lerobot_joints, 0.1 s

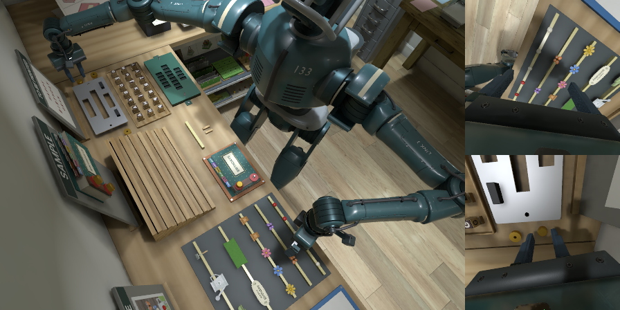R joints 71 69 -84 38 -85 77 -114, 413 -684 37, 1 0 -100, 99 -13 1, 34. L joints 101 75 -107 122 89 -83 -44, 369 322 112, 0 0 -100, 100 -1 0, 110. Torso joints 370. Base. Camera 702 252 936, -42 -26 -87, -65 76 9
{"right_j1.pos": 71.3, "right_j2.pos": 69.0, "right_j3.pos": -83.9, "right_j4.pos": 37.9, "right_j5.pos": -84.9, "right_j6.pos": 77.4, "right_j7.pos": -114.3, "right_grip.pos": 31, "left_j1.pos": 100.6, "left_j2.pos": 74.8, "left_j3.pos": -107.0, "left_j4.pos": 121.5, "left_j5.pos": 88.6, "left_j6.pos": -82.6, "left_j7.pos": -44.4, "left_grip.pos": 100, "t1.pos": 370.5, "forward.pos": 0.0, "left.pos": 0.0, "turn_left.pos": 0.0}

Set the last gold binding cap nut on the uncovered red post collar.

{"right_j1.pos": 68.9, "right_j2.pos": 67.5, "right_j3.pos": -83.7, "right_j4.pos": 35.6, "right_j5.pos": -83.6, "right_j6.pos": 75.3, "right_j7.pos": -115.5, "right_grip.pos": 31, "left_j1.pos": 100.6, "left_j2.pos": 74.9, "left_j3.pos": -107.1, "left_j4.pos": 121.6, "left_j5.pos": 88.6, "left_j6.pos": -82.6, "left_j7.pos": -44.5, "left_grip.pos": 100, "t1.pos": 370.5, "forward.pos": 0.1, "left.pos": 0.0, "turn_left.pos": 0.0}
